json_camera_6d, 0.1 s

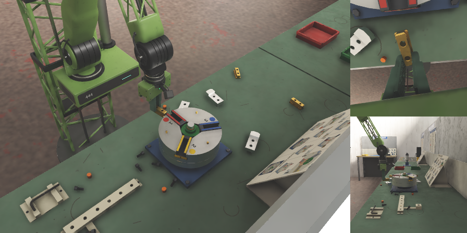R -69 -26 1090, -2 70 72, -63 55 -55, 14. Base. Camera 838, 2 -70 -72
{"arm": {"position": [-0.069, -0.026, 1.090], "rotation": [0.776, 0.467, -0.425, -0.631, 0.547, -0.551], "gripper": 0.014}, "base": [0.000, 0.000, 0.000]}

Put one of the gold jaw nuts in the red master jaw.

{"arm": {"position": [-0.061, -0.038, 1.067], "rotation": [0.690, 0.533, -0.490, -0.723, 0.483, -0.493], "gripper": 0.000}, "base": [0.000, 0.000, 0.000]}
